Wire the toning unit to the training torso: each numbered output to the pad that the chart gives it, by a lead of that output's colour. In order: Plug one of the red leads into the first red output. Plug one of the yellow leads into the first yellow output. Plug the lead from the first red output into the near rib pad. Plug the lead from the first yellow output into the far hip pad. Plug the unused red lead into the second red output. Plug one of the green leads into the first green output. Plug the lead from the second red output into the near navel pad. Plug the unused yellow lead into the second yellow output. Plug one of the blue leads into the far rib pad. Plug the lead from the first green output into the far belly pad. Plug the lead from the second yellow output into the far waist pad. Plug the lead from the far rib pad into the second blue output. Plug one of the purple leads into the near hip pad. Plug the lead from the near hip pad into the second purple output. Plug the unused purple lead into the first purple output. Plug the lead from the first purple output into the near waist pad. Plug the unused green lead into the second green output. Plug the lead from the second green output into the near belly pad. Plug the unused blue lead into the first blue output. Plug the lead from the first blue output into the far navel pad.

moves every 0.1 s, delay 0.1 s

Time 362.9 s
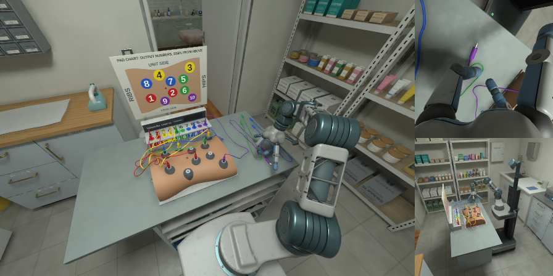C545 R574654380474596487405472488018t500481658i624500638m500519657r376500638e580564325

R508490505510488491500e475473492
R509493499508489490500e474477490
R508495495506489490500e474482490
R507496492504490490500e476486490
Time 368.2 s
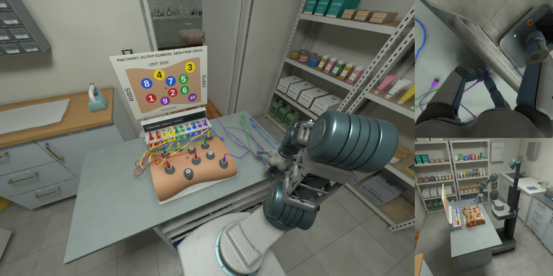C545 R580664352497599510408501462006t500488657i611500648m500513658r388500648e564549296

R503511489500500501500
R502506494
R503502496
R503502496
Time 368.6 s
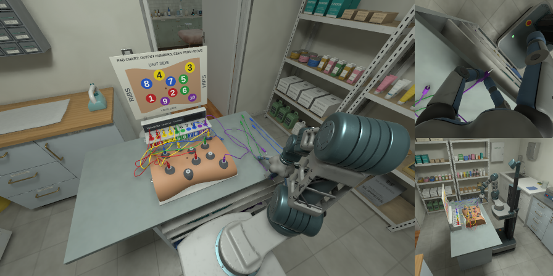C545 R581667348496599510408500462005t500488657i611500648m500513657r388500648e566549296

R502503497e505501498
R501503499e506501499
R500504500e505501502
R500505501e504501503
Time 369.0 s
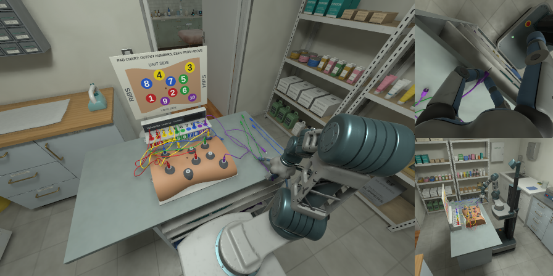C545 R582668348496599510408500462005t500488657i611500648m500513658r388500648e568549296

R500505501e504501503
R500505501e504501503
R499505501e504501504
R499504502e503501503
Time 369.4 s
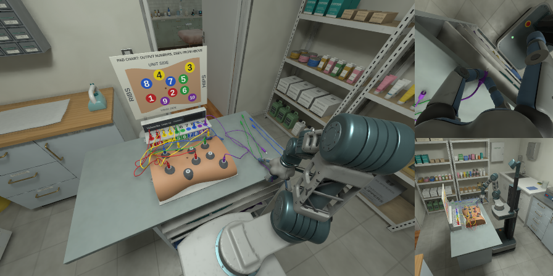C545 R582670347496599510408500462006t500488657i611500648m500513658r388500648e569550297

R498502506e502501504
R497501509e501501505
R496500508e500500504
hold
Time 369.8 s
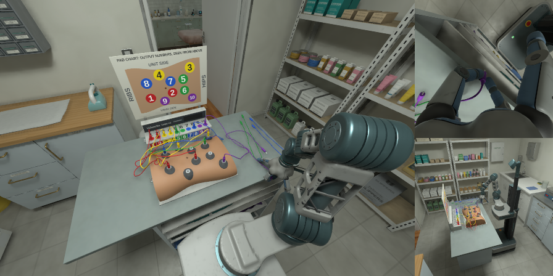C545 R581671349496600509407500462007t500487658i611500648m500514658r388500648e570550299

hold
hold
Rt500509496i501500500m500488494
R498498504t500515492i498500501m500478487r502500501
